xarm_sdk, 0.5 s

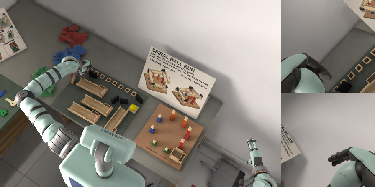R 457 -462 1133, 50 29 -82, 71 41 58, 81, tips 13 -10 103, 18 89 104, 3 90 105. L 511 488 941, 0 0 -100, -100 -1 0, 17, tips 13 -18 104, 13 -60 105, 5 -37 62. Base. Camera -203 -299 2501, 42 25 -87, 53 -85 1
right.set_servo_cartesian([457.0, -461.9, 1133.1, 144.7, 0.0, 120.1])
right.set_gripper_position(850)
right.move_thumb(12.6, -10.4, 103.3)
right.move_index(17.8, 89.1, 104.3)
right.move_middle(3.4, 89.5, 105.2)
left.set_servo_cartesian([510.5, 487.9, 941.3, 179.9, 0.0, -89.5])
left.set_gripper_position(185)
left.move_thumb(12.5, -18.3, 104.3)
left.move_index(13.1, -60.1, 105.5)
left.move_middle(5.0, -36.6, 62.1)
base.move(0.0, 0.0, 0.0)

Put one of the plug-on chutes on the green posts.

right.set_servo_cartesian([456.9, -462.0, 1133.2, 144.7, 0.0, 120.1])
right.move_thumb(12.6, -10.2, 103.3)
right.move_index(17.8, 89.0, 104.3)
right.move_middle(3.4, 89.4, 105.3)
left.set_servo_cartesian([510.2, 486.5, 941.8, 179.9, -0.1, -89.5])
left.set_gripper_position(321)
left.move_thumb(12.5, -6.2, 105.3)
left.move_index(14.1, -74.2, 106.5)
left.move_middle(4.5, -42.6, 81.1)
base.move(0.0, -0.1, 0.0)
